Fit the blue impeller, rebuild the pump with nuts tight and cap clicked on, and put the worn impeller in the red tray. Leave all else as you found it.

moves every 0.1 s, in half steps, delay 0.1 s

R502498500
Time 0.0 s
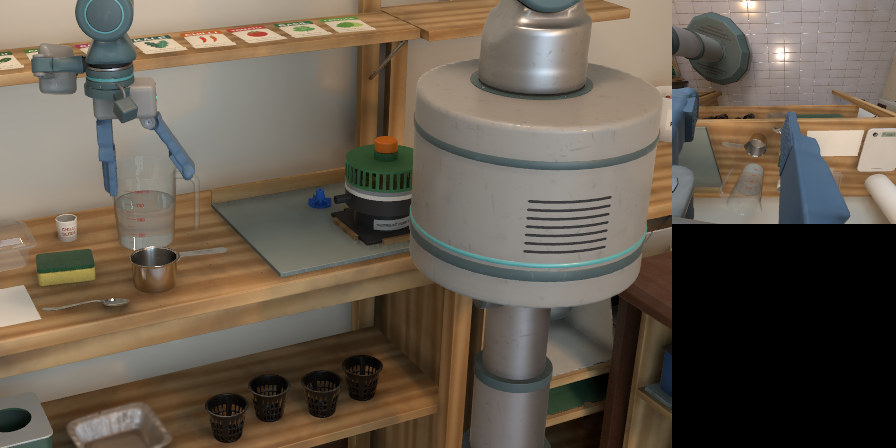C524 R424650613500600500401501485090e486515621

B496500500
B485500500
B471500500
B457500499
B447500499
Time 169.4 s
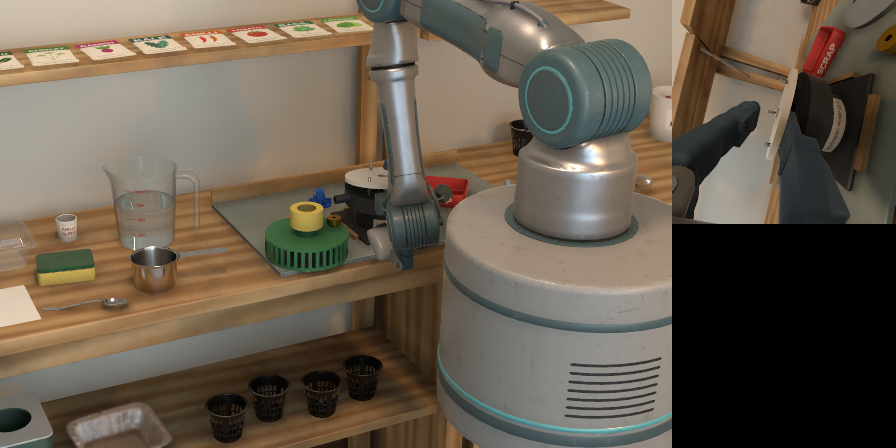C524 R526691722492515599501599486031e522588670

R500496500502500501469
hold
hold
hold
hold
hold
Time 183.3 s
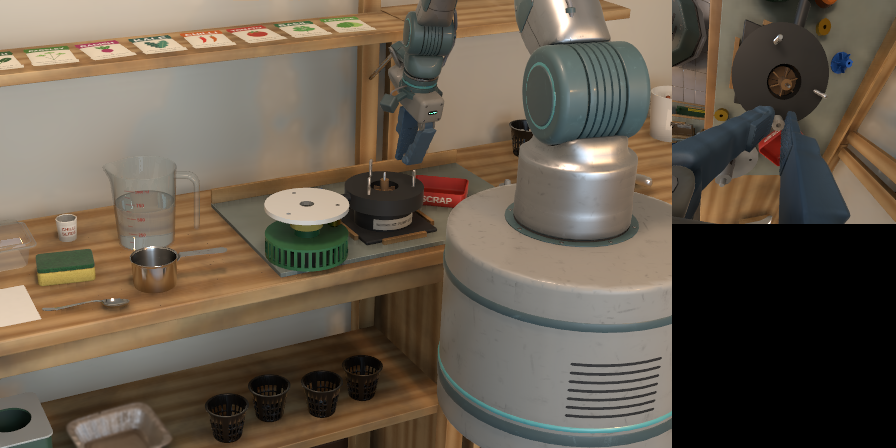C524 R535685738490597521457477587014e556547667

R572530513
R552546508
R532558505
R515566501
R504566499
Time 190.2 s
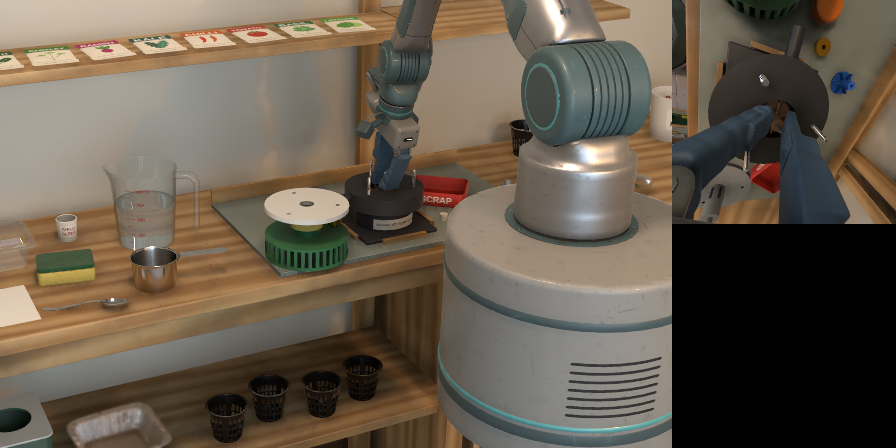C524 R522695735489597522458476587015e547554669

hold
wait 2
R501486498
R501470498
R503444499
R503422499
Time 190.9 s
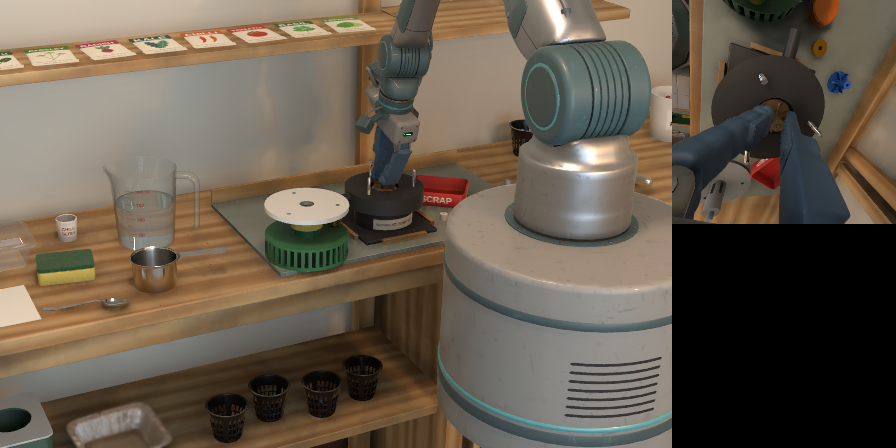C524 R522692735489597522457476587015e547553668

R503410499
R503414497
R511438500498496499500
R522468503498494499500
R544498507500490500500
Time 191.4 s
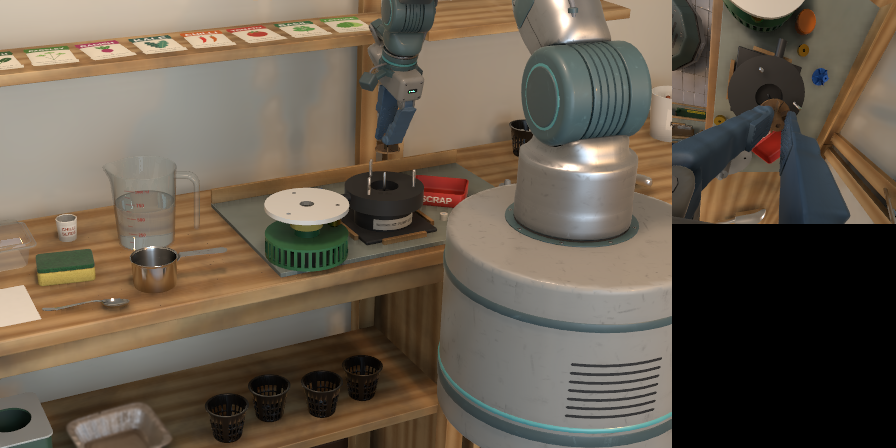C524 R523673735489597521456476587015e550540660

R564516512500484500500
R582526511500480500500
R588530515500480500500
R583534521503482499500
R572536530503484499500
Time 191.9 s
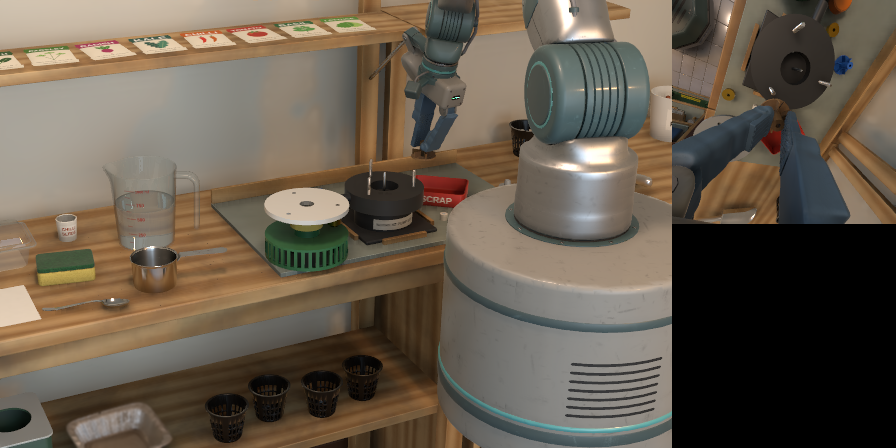C524 R539678738486597519445476580015e560542665

R551544543501488498500
R528550557500492500500
R509552568500494500500
R498550571
R494546569
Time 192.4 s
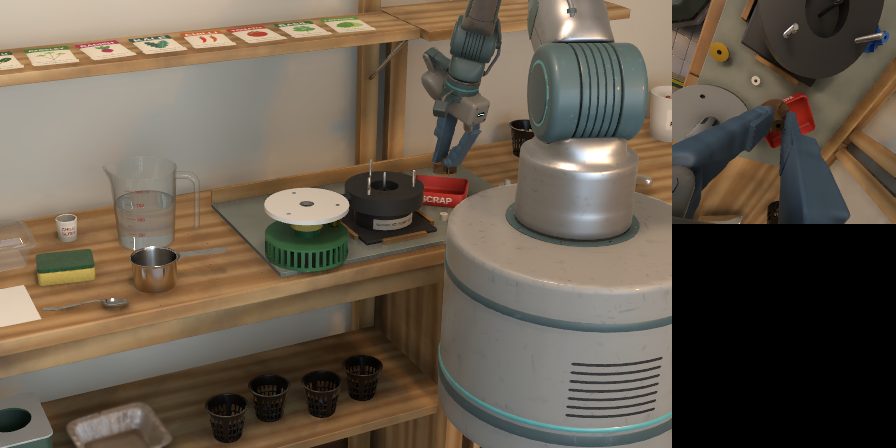C524 R551692753484597517436477573015e567557676

R495542560
R496528544
R497516525
R498504510503500499500
hold
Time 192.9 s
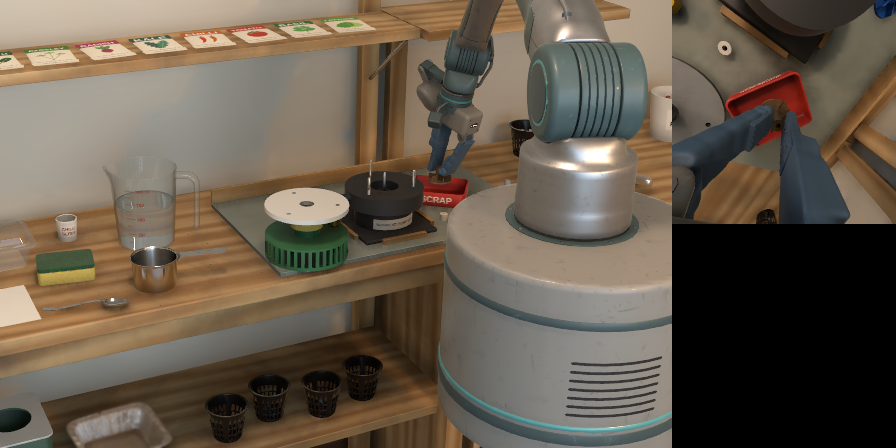C524 R550700766484597518436476573015e567574683

hold
hold
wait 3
R501502498
R501510498
R502522497
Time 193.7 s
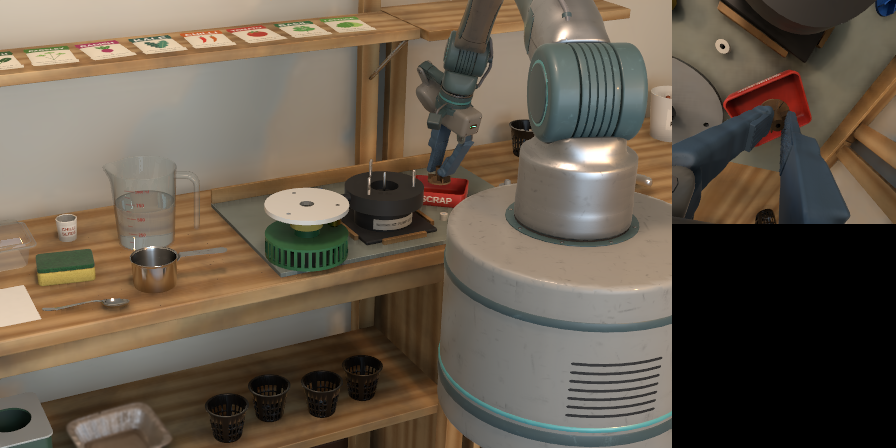C524 R550701766485597518436476573015e567575683

R504528498
R503526499
R501520498
R499512497
R499506497
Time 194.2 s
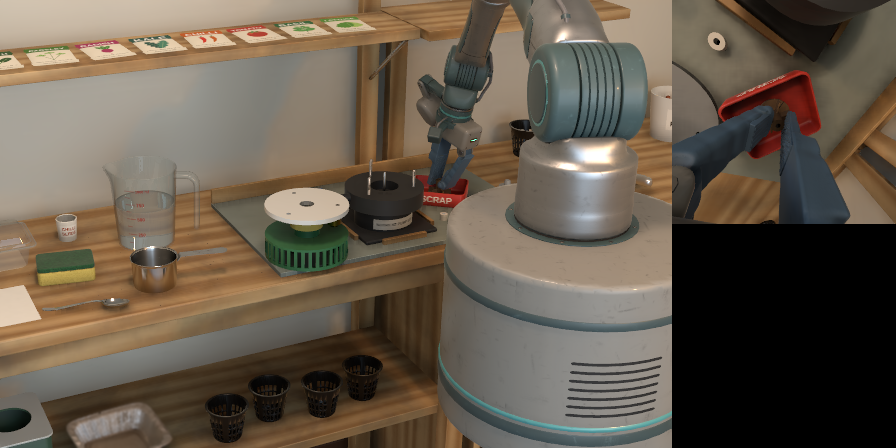C524 R550708766484597518436476573015e567580684

R499502497
hold
hold
hold
R501496498499500502510
R501496498499500502508
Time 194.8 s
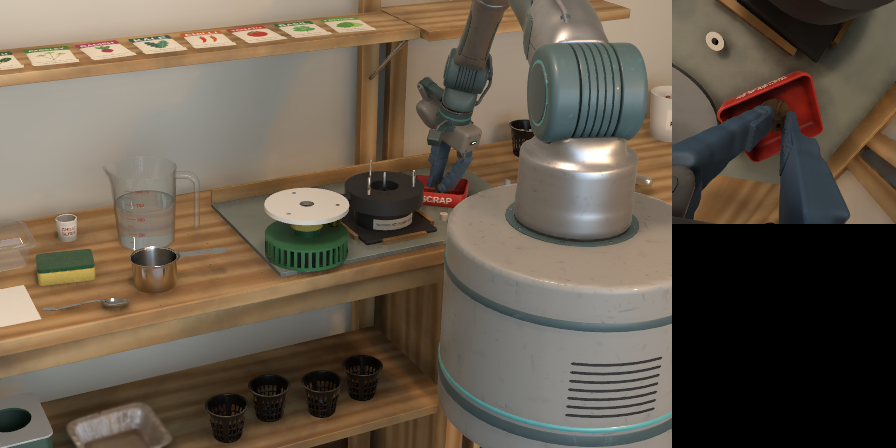C524 R550709766484597518436476573015e567581685

hold
hold
R498498499
R496496502
R496494502
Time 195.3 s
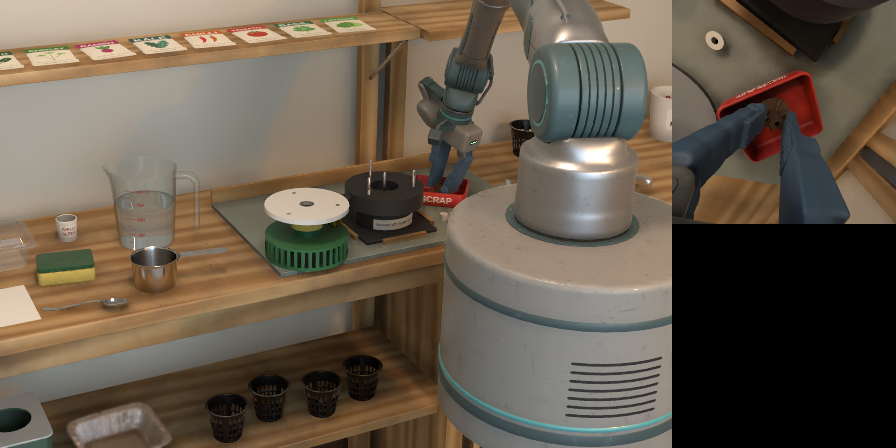C524 R550709766484597518436476573023e567581685

R497488501
R498478499
R499466497
R497466498503500499500
R488474499506500502500
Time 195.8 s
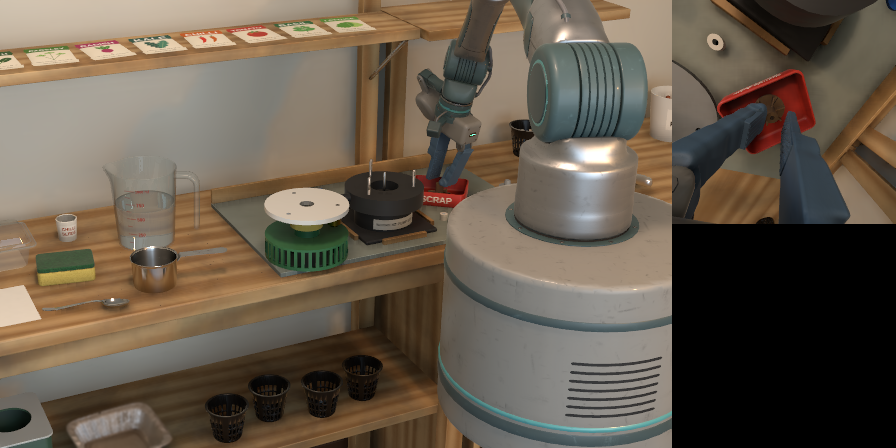C524 R550704767484597518436476573023e567579684

R467484502511502505509
R439490505518504510500
R415490509520508510500
R406492513515514509500
R404492513509516508500
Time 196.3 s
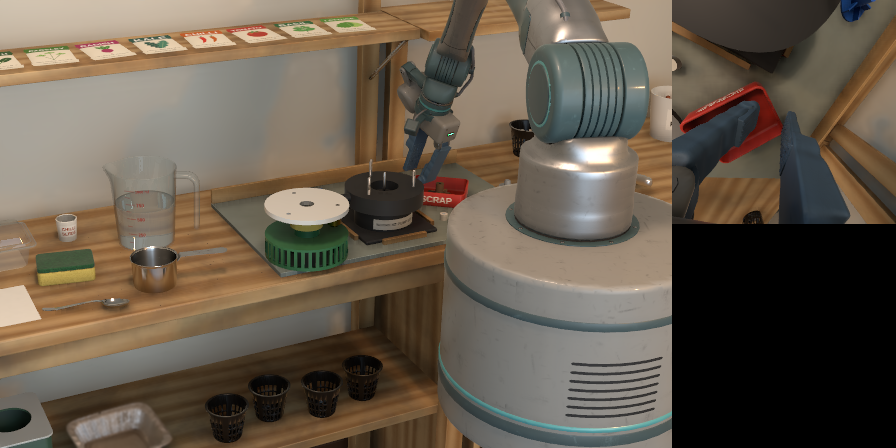C524 R536701769479593531441463572032e561574682

R402494509504516506500
R401496496498514504500
R400500480496512500500
R397506462493512497500
R393510443489514496500
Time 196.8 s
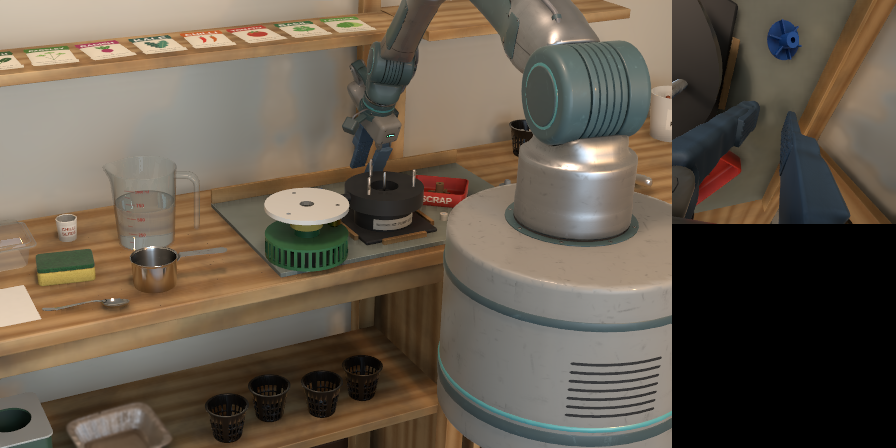C524 R509701768481592533452462579032e546578679

R407510445489512496500
R438506460492508497500
R470502477496504501500
R491500489497502501500
hold
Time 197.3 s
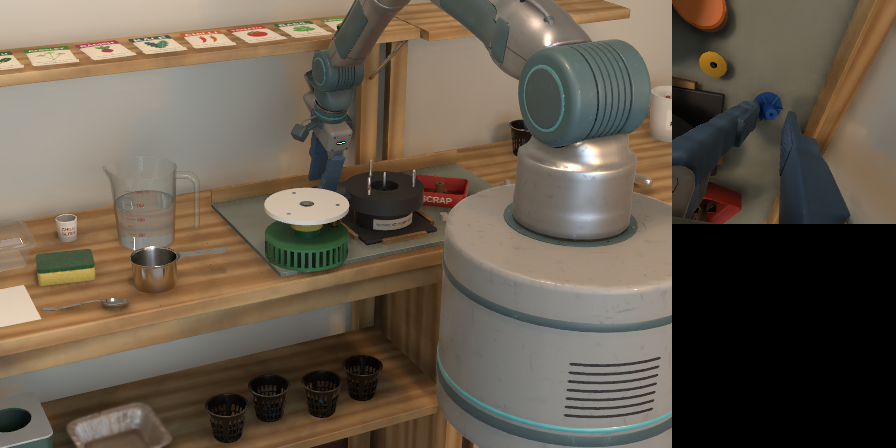C524 R492703759486595528458469585032e533581674

hold
hold
R503496499
hold
R504494499
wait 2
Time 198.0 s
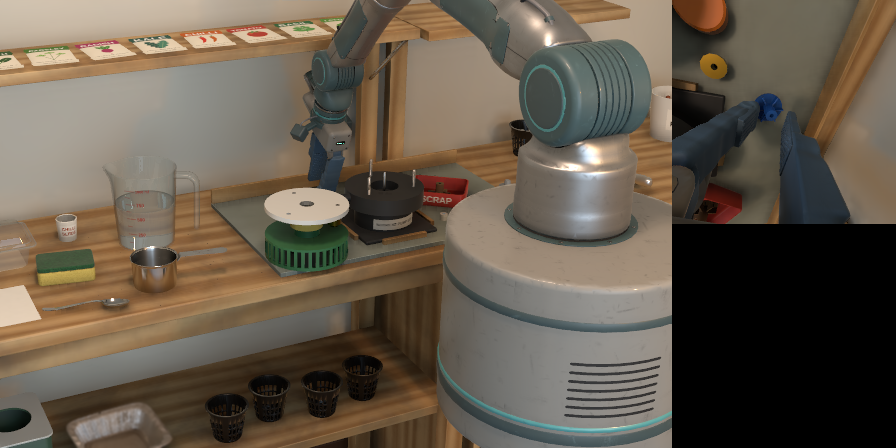C524 R492703759486595528458469585032e532581674

hold
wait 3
R503506499500500500491
R502516501
R502524501
R502522501
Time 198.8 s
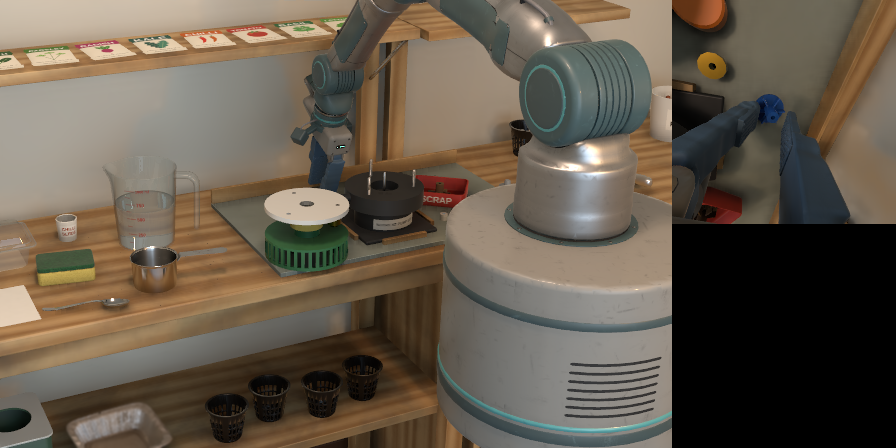C524 R492706759486595528458469585026e532583675

R503518499
R503510499
R504502495
R504498493
R504496495
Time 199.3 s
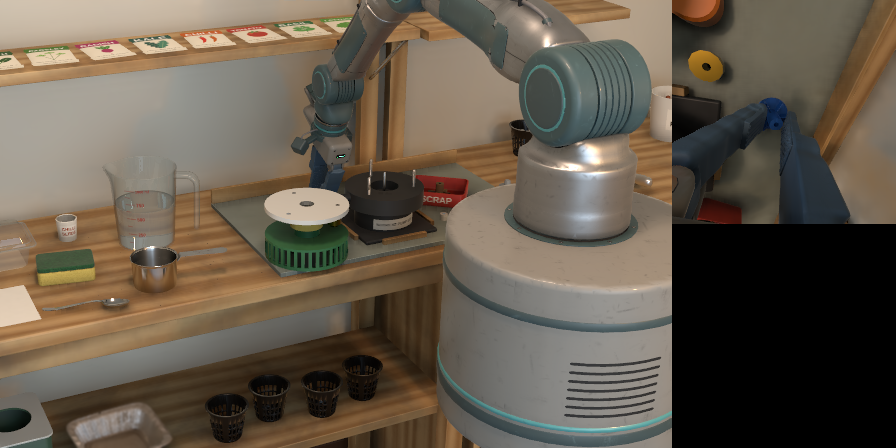C524 R492710759486595528458469585023e532586676

hold
R503496497
R503496497500500500486
hold
hold
hold
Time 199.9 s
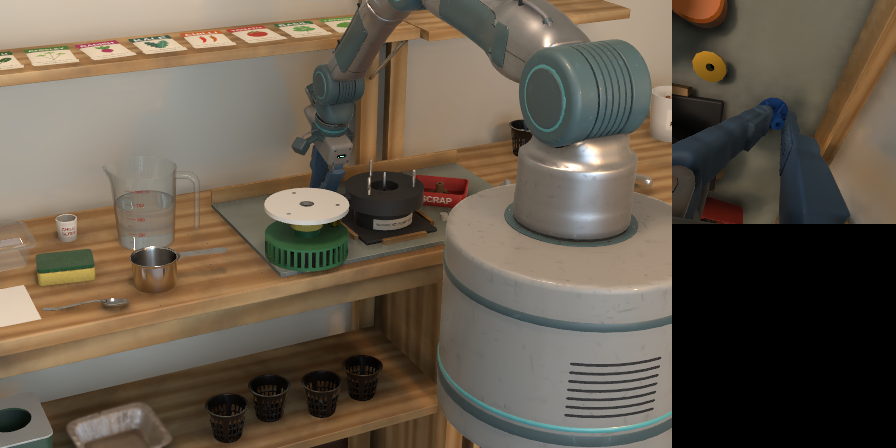C524 R492710758486595528458469585015e532586675

hold
R503498497500500500494
hold
hold
hold
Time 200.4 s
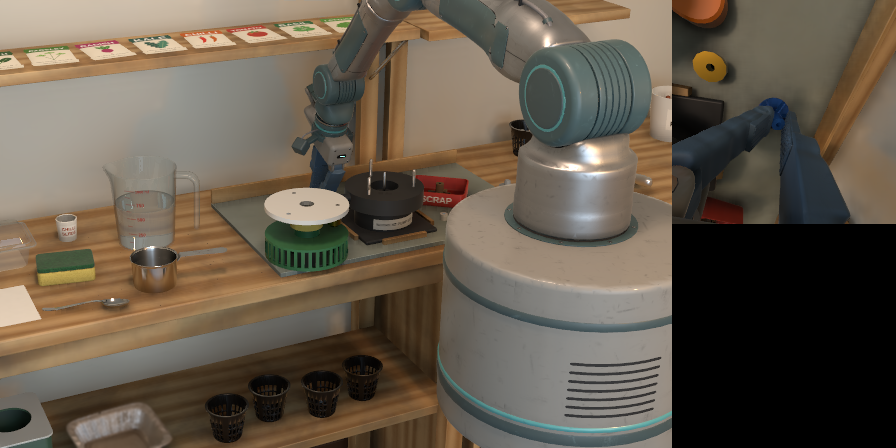C524 R492710758486595528458469585014e532585675

hold
R503488499
R503480499
R501474498
R501476496
R503478490
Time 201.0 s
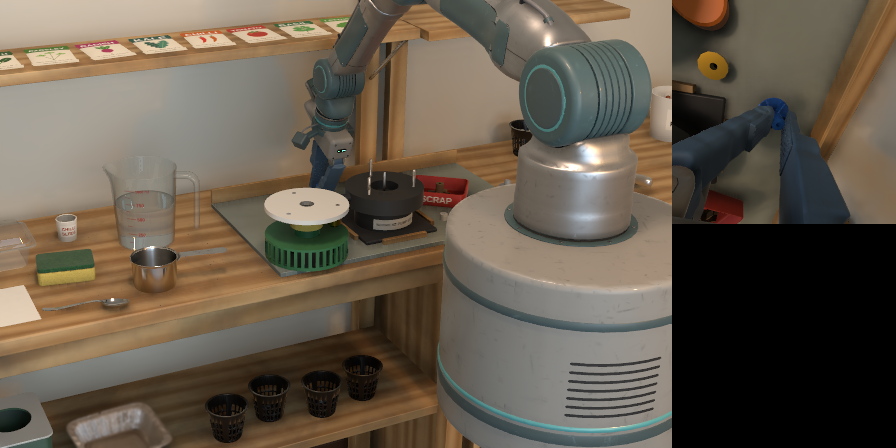C524 R492707758486595528458469585014e532583675

R504476480501500503500
R507466464503500503500
R510452449506498502500
R513440437506496502500
R519434433504496501500
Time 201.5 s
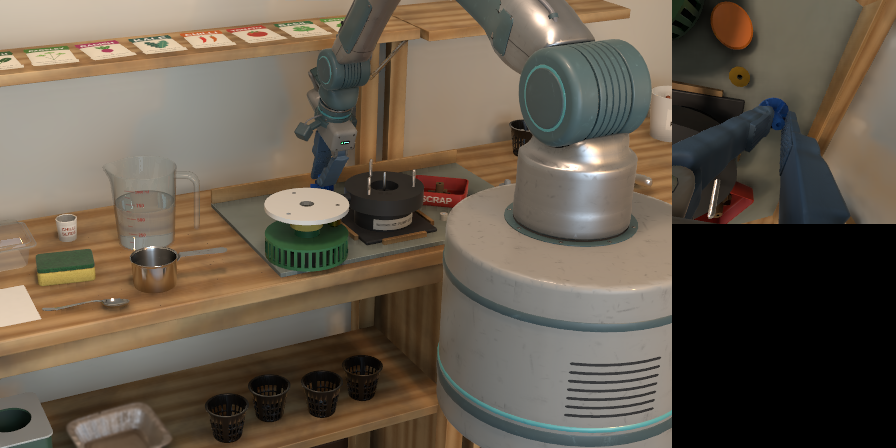C524 R493698750484594531458465584014e533571671

R532434437498494499500
R549438446493488496500
R571446458487484494500
R588454469483482494500
R592466482487482495500
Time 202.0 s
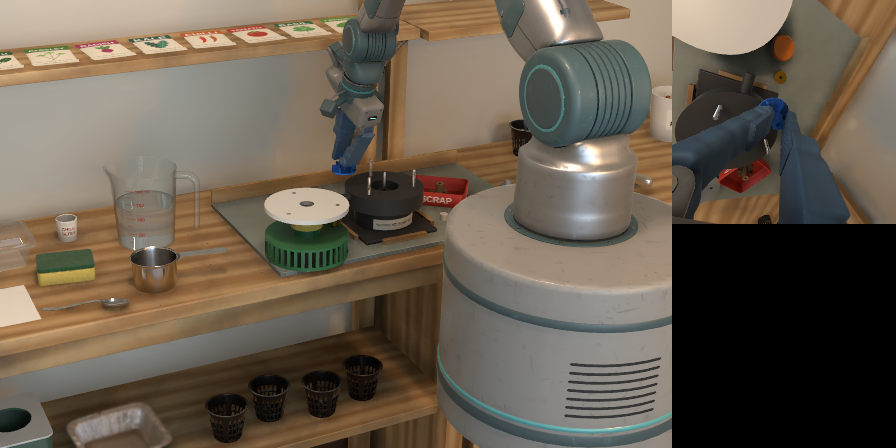C524 R505683736484595526449469580014e540550663

R585476494496486498500
R563488501504490502500
R541496504507494504500
R520506502
R509514501
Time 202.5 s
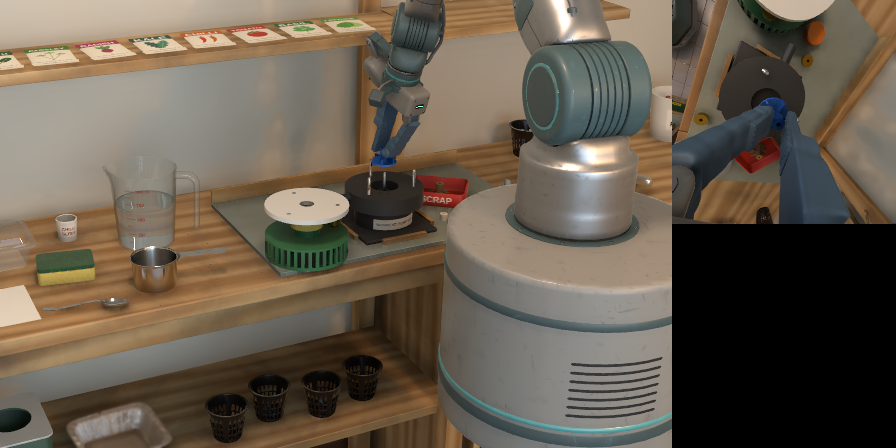C524 R522679735481595524441469575014e551543663

hold
R501502498
hold
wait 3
R501498498
hold
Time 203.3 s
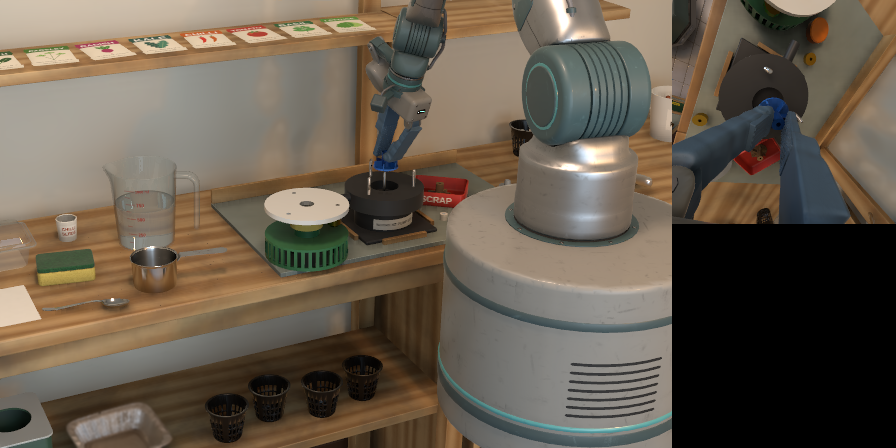C524 R522681735481595524441469575014e552544664

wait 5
R501500498502500501500
R499502497503500502500
R501504498
R501506498
R501510498
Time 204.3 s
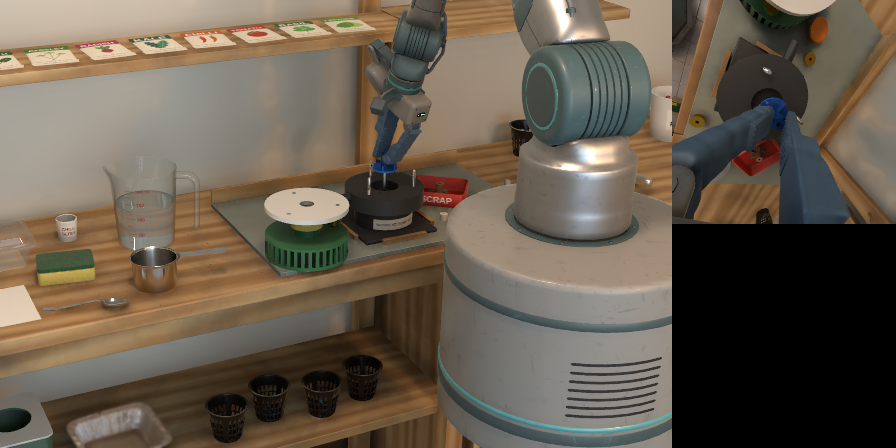C524 R522682735480595525442468575014e551544664

R502510497
R502508497
R502508497
R501510498
R501510498
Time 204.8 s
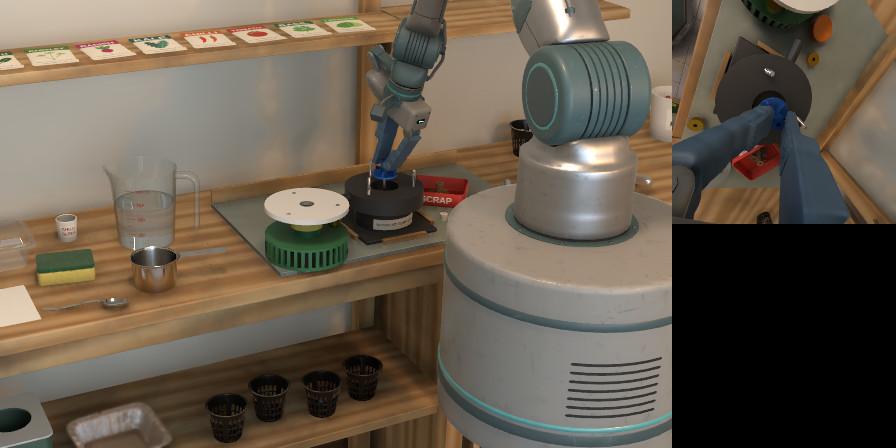C524 R522686735480595525442468575014e551546666

R501508498
R501508498
R501508498
R502510497
R504510497
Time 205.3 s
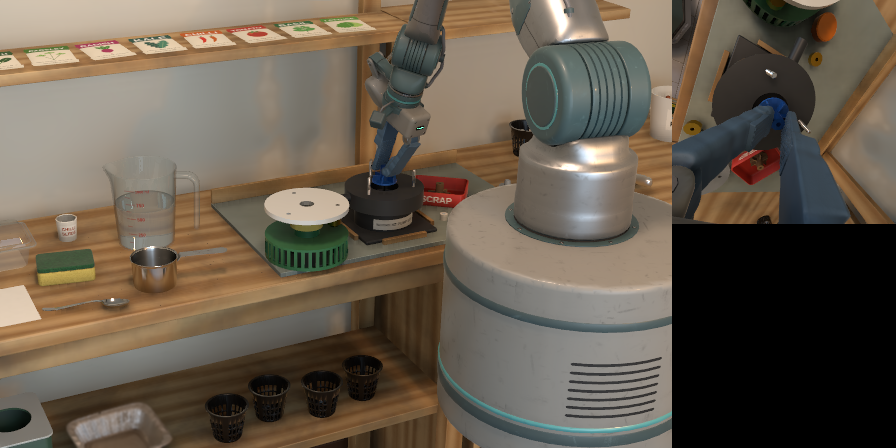C524 R521689735480595525442468575014e550549667

R503508499
R501508498
R501508498
R502510497
R502510497
